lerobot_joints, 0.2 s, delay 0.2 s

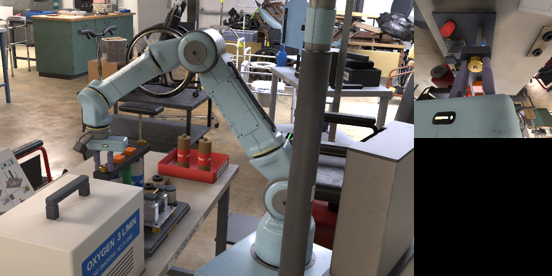R joints -22 31 0 94 -17 65 60, 550 198 239, 0 0 -100, 83 56 0, 24. Torso joints 501. Base. Camera -419 925 735, 59 -74 -32, -77 -64 4
{"j1.pos": -22.0, "j2.pos": 30.6, "j3.pos": -0.1, "j4.pos": 93.9, "j5.pos": -17.4, "j6.pos": 65.2, "j7.pos": 60.1, "grip.pos": 34, "t1.pos": 500.8, "forward.pos": 0.0, "left.pos": 0.0, "turn_left.pos": 0.0}

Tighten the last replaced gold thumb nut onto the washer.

{"j1.pos": -21.9, "j2.pos": 30.6, "j3.pos": 0.0, "j4.pos": 93.8, "j5.pos": -17.5, "j6.pos": 65.2, "j7.pos": 59.5, "grip.pos": 63, "t1.pos": 500.8, "forward.pos": 0.0, "left.pos": 0.0, "turn_left.pos": 0.0}
